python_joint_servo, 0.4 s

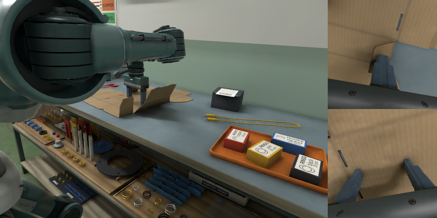R joints 90 -3 -101 66 -85 80 -109, 485 74 15, 0 0 -100, 5 100 0, 75. L joints 99 27 -111 57 111 -78 24, 602 219 63, 0 -9 -100, 3 100 -9, 0. Torso joints 321. Base. Camera -111 -560 307, 73 59 -34, 64 -77 4
right.servo_j([1.576, -0.053, -1.770, 1.146, -1.484, 1.391, -1.903])
right.gripper.move(0.075)
left.servo_j([1.730, 0.479, -1.944, 1.000, 1.938, -1.363, 0.420])
left.gripper.move(0.000)
torso.move(0.321)
base.move(0.000, 0.000, 0.000)

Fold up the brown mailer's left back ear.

right.servo_j([1.553, -0.055, -1.782, 1.135, -1.493, 1.371, -1.911])
left.servo_j([1.658, 0.381, -1.966, 0.977, 1.869, -1.309, 0.506])
torso.move(0.320)
